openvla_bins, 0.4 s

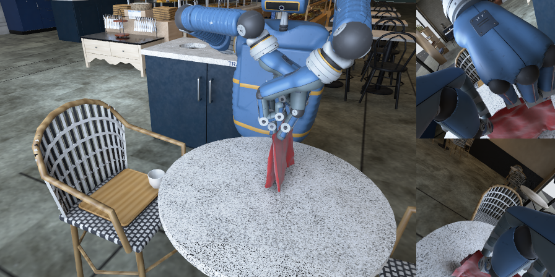R 266 -77 976, -1 88 47, 89 22 -40, 0, tips 27 63 197, 31 88 199, 11 72 101, -19 69 90. L 203 -21 869, -2 88 48, 89 23 -39, 0, tips 26 -60 198, 31 -85 201, 11 -72 101, -19 -69 90. Camera 1345, 1 -88 -48

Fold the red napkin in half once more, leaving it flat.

96 129 147 128 128 128 0 128 128 128 128 128 128 128 128 128 128 128 128 95 129 147 128 128 128 0 128 128 128 128 128 128 128 128 128 128 128 128
